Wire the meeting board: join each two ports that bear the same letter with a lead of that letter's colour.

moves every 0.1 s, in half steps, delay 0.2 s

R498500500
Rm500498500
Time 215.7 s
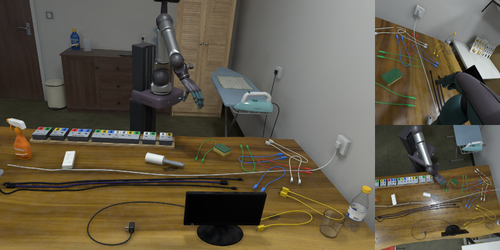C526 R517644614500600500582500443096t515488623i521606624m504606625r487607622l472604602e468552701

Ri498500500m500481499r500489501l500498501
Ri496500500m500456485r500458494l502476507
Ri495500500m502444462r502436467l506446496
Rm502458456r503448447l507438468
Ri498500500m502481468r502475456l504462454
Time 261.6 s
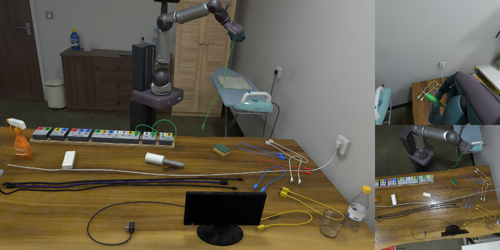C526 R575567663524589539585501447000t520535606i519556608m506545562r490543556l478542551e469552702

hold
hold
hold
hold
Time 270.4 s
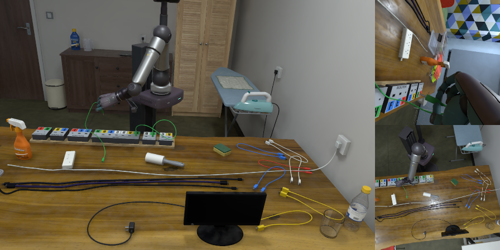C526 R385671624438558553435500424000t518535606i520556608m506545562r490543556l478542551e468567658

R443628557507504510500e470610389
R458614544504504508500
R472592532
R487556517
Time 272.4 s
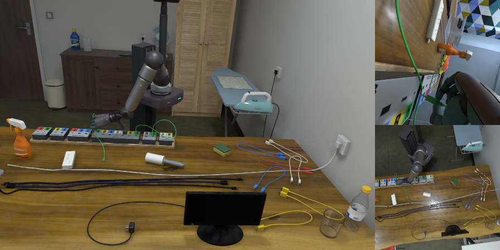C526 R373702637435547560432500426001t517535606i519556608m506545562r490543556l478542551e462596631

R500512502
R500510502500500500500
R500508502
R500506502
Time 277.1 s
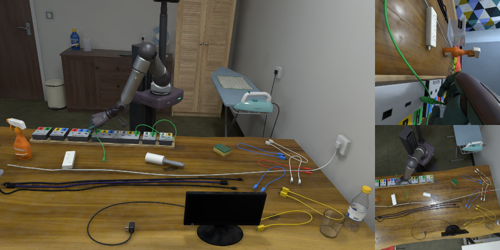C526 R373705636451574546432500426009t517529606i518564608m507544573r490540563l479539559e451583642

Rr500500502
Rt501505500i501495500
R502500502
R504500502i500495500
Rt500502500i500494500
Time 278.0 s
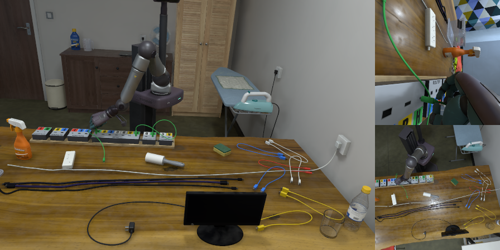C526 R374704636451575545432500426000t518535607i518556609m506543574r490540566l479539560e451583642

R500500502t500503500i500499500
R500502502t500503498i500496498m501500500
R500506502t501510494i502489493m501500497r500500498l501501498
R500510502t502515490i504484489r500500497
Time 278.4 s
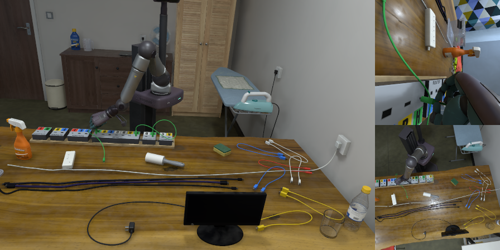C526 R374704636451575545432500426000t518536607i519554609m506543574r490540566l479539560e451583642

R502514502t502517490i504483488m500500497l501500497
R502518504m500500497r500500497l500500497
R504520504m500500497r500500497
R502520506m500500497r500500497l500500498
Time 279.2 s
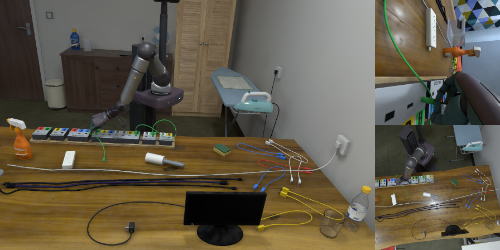C526 R374706636450575544432499426000t517537606i519554608m507544567r490540559l479540554e450585641

hold
R502510504t502515491i503485490
R502500502t501506496i501495495m500500502r499500503l500500502
R506488496t501496501i499507499m499500507r500499504l500499503
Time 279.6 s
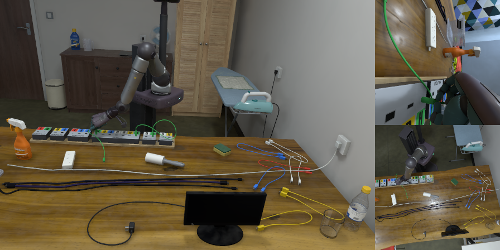C526 R374706636450575544432499427000t517537606i519554608m507544565r491541557l479541552e450585641

R513474489502500498500t501492501i499511500m500500506r500499508l501498504
R523452477502504498500t500491501i498512501m500500504l501498504
R530442470500508496500t500494500i499506501m500500502
R532446468500512492500t500498500m500500504l500500502
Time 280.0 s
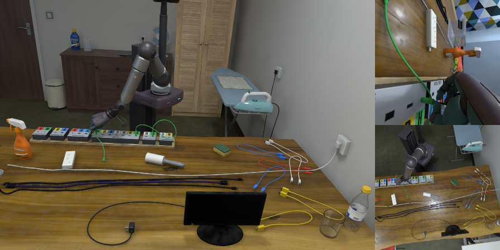C526 R375704634452575545432501427005t518532606i518561607m506543570r490540563l479539556e454582643

R526458471499514488500
R517476475497518482500t500501500l500500501
R511490475495524476500l500500501
R509498474490530468500
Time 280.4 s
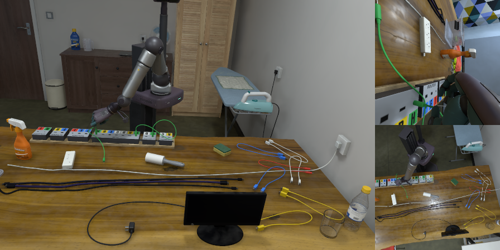C526 R381695628461578549426505433010t518529606i517565608m507543574r490540566l479539559e459576648

R512502465486534463500
R516502457478536457500
R519502449469536454500
R523500445458534456500
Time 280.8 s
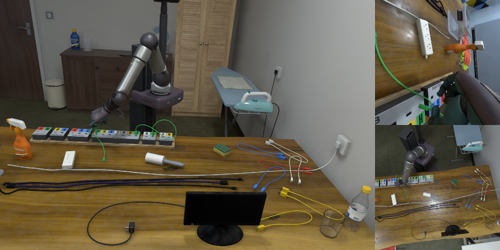C526 R383695623483586548418515445010t518529606i517565608m507543574r490540566l479539559e447573654

R525500443450532461500
R527502442442532469500
R529506446439530477500
R529512450437528487500
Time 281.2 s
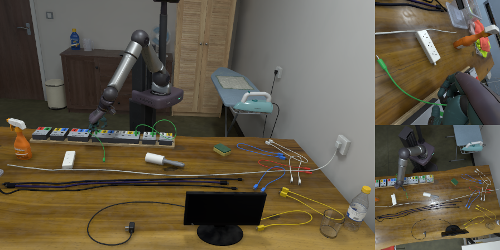C526 R388696612515596525413525457010t518529606i517565608m507543574r490540566l479539559e436571661

R530518454440526495500
R528526460446526503500
R526538467452524507500
R523556473461522512500
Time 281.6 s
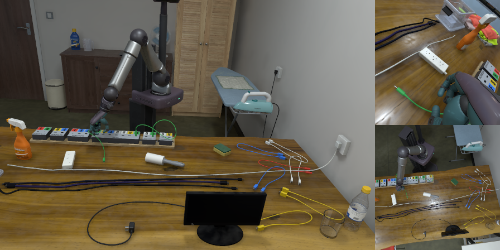C526 R393698602523596486408517465010t518529606i517565608m507543574r490540566l479539559e441572657

R517572479467520514500
R509570487477514513500e579602402
R504556494486508509500e547580435
R500532500e520546467
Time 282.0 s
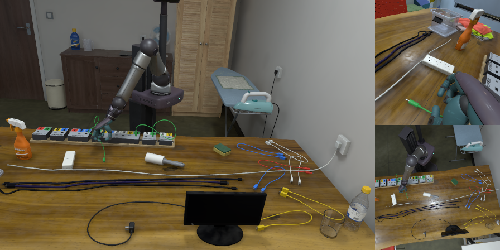C526 R397709596514591461403504475010t518529606i517565608m507543574r490540566l479539559e458587637

hold
R500502502
hold
hold
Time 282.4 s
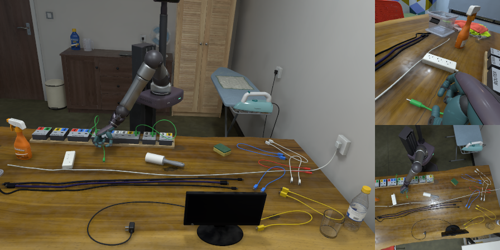C526 R397714595510590457403500477010t518529606i517565608m507543574r490540566l479539559e461593633

hold
R508514468498500500500
R515530437
R518550433494502498500
R514560455492504498500
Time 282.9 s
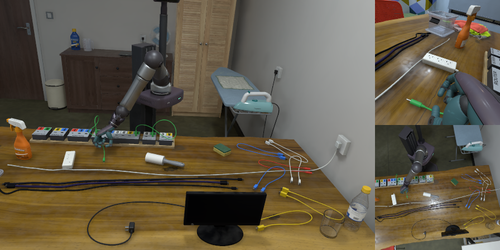C526 R397716592510590457403500477010t518529606i517565608m507543574r490540566l479539559e462596631

R507558482492504498500
R502546494
R500526500
hold
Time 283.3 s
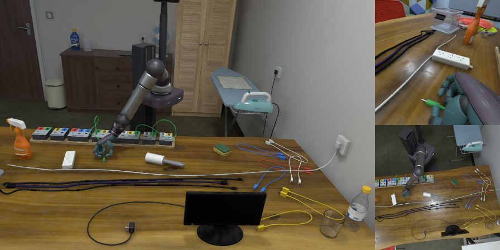C526 R400726584510588454402500479010t518529606i517565608m507543574r490540566l479539559e464607626

hold
R500500502
hold
Rt500504500i501495500
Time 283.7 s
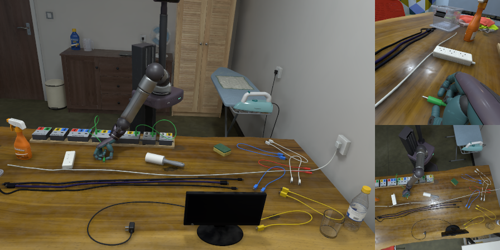C526 R399728584510588453402500479010t518530606i518565608m507543574r490540566l479539559e464608625

hold
Rt500504500
Ri500495500
Ri500495500
Rt499502500i500495500
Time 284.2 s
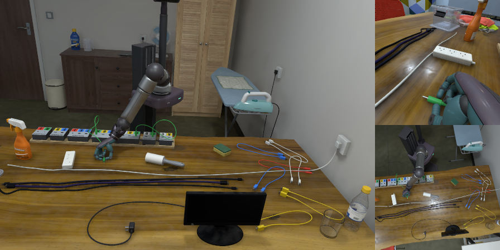C526 R400728584510588453402500479003t518533606i518560608m507543574r490540566l479539559e464608626

Rt499500499i500499499
Rt500503498i501496498m500500498r500500499l500501499
Rt500506497i501494497m500500497r500500497l501500497
Rt501504498i501495498m500500497l501501497
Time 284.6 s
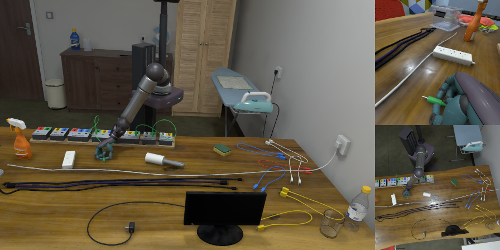C526 R399728584510588453402500479002t517534606i519557607m507543574r490540566l479539559e464608625

Rt500502499i500497499m500500497r500500497
Rm500500497r500500497l500500498
Rm500500497l500500498
Rm500500497r500501498l500501498
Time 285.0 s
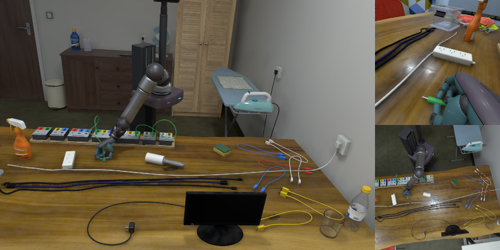C526 R399728584510588453402500479001t518534606i519556607m507544571r490540562l479540556e464608625

hold
hold
R500488502t500504498i501496498m500501499r499501499
R498472502m500501498r499501498l500501499
R494440504504498502500m500500497l500501498
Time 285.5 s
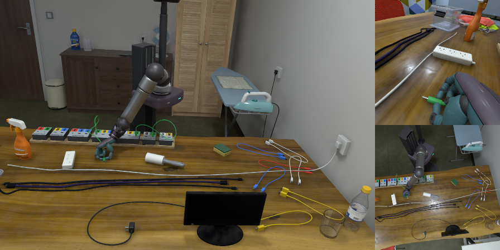C526 R399728584510588453402500479001t518534606i519556608m507544567r491541560l479540554e464608626

R486408507508496506500i501495498m500500497r500501498
R475378511517494509500r500501498l500500498
R465362516523492513500m500501499
R447358523531490518500
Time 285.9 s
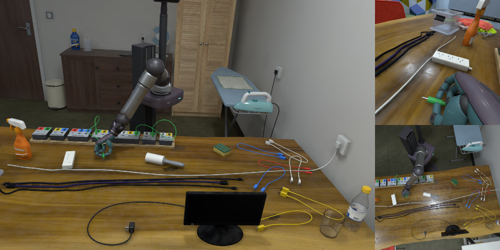C526 R398717585509589456403499477001t518535606i519556608m507544564r490542558l478541552e464595632

R430368532537486522500
R406390541543484524500
R387416550545484526500
R373442557548484527500
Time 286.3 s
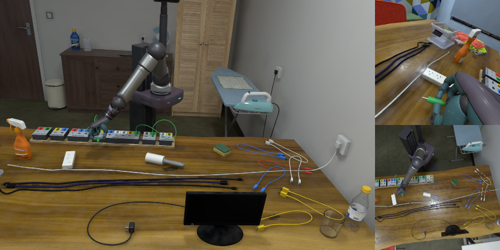C526 R388693590501597474405493470001t518535606i519556608m507545563r490542557l478541551e461578645

R369460559548484527500t501505498r500501499
R367476561548482527500t501506498i501494497e440516497
R365486561548482527500t501507497i501493496m500500499e439528487
R363494563546482528500t501508496i501492495e441540479
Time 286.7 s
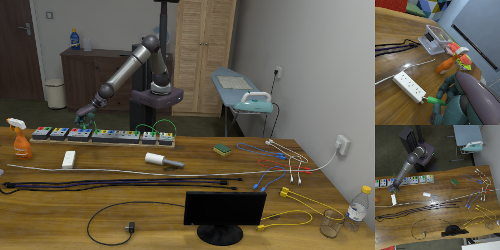C526 R365683600487599503410489458001t518535606i519556608m507545563r490543556l478541551e451577647

R363500563546484528500t501509496i501491495e442550473
R363504565546484528500t501510495e444560469
R363506563546484530500e446570465
R363510563548482529500e448582463
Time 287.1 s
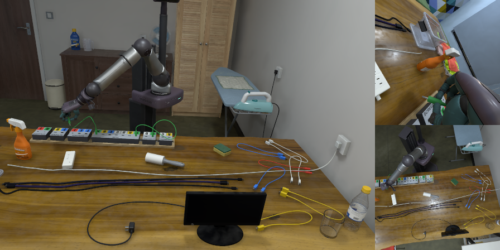C526 R340682612469591528417489445001t518535606i519556608m507545562r490543556l478541551e440585644

R365516563548482529500
R369528563550482529500
R377544559550482529500
R404570545541484526500
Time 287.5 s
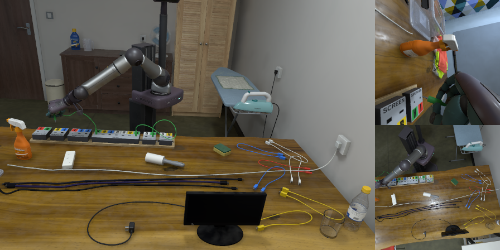C526 R315684624451573548425493434000t518535606i519556608m507545562r490543556l478541551e430601638

R435590529529488520500
R469584514517492511500
R488560505
R500530500t501508496i502492495
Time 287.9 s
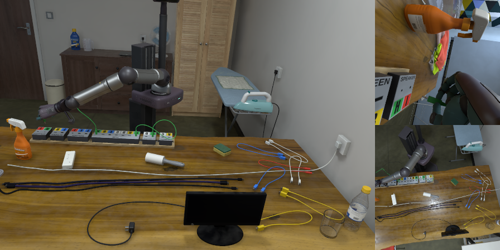C526 R298696633438552559431500428000t518535606i519556608m507545562r490543556l478541551e426628630

R502514502500498502500t501505498i501495497l500501500
R502502500t501504499i501496498
Rt500504498
hold
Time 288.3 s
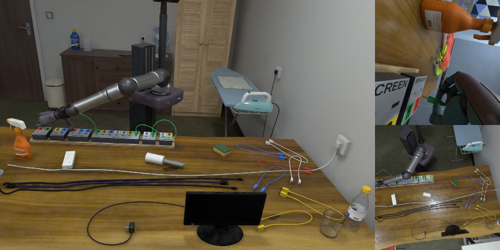C526 R297702633436550559432500426001t518535606i519556608m507545562r490543556l478542551e426634629

hold
hold
hold
hold
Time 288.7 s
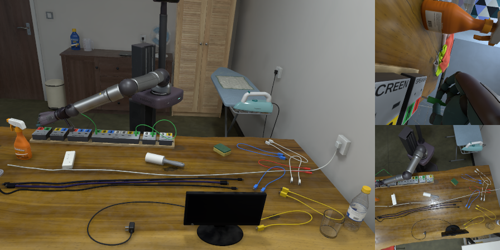C526 R297702633436550558432500426001t518534606i519556608m507545562r490543556l478542551e426634629

R502508504498502506500
R504514502499500512500
R504520500501500514500
R504516498
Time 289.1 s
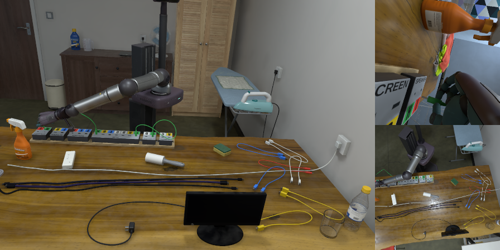C526 R297702633436549559432499427001t518534606i519556608m507545562r490543556l478542551e428639628

R502514500
R502512502
R502512502
R502510502
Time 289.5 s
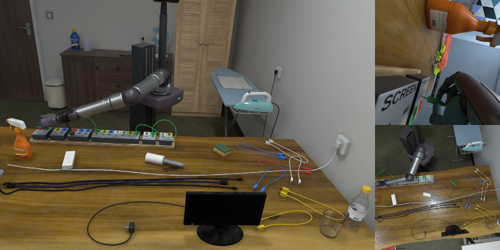C526 R297705633433546559432495427001t518534606i519556608m507545562r490543556l478542551e431647627

R502508500
R502508502
R502508502t501505498i501495497
Rt502506497i501494496
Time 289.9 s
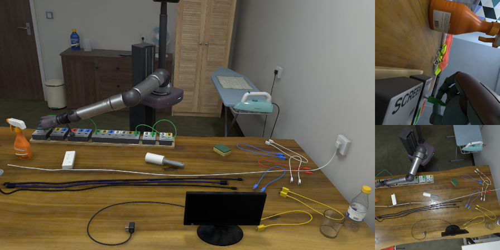C526 R297707633433546559432495427001t517535606i519556608m507545562r490543556l478542551e431648628

Rt502507497i501493496
Rt501508496i501492496
Rt502509496i502491495
Rt502512494i502489493m500500501l501499500
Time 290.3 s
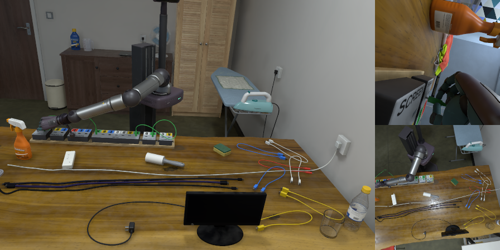C526 R297708633433546559432495427001t518535606i519556607m507545562r490543556l478542551e431649628

Rt503519489i504483488r500500501l501499501
R502504500t503521487i503480485
R502506502t503522486i501478483r499500500
R502506500t504518490i503482487m500500499r500500499l500501499
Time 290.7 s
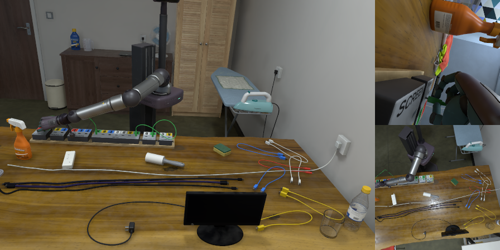C526 R297708633433546559432495426000t517536606i521557608m507545563r490543556l478541551e431649628

R502508500t504514493i503486491r500500498
R502510500t504516492i503484490
Rt505518490i504482488
Rt505520488i504481486
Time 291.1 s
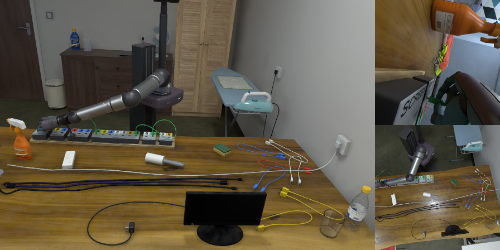C526 R297708633433545559432496427000t516536606i519556608m507545563r490543556l478542551e431650628

Rt506522486i505479484
hold
hold
R502502502t503512494i502488493
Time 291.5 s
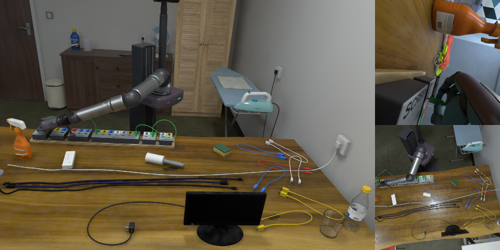C526 R297709633433546559432496427000t516536606i519556608m507545562r490543555l478542550e431650628

R502498502t500499500i500499500
Rt499498500i499502500
R502498504498500498500t500495500i497504499
R500492504491500490500t501493500i499508499m500499503r500499502l500499501
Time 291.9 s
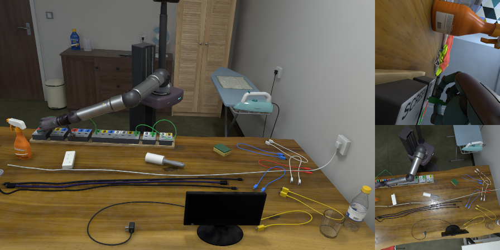C526 R297709633433546559432496426001t516534606i520557609m507545562r490543555l478542550e431650628

R498486506483500479500t501494501i498507499m500499506r500498506l501497503
R498480506478500471500t501499501i498504500m499500507r500499504l500498504
R498480504476500467500i499501500m499500506r500497504l501498506
R498480502476498467500i500499500m500500506r500499505
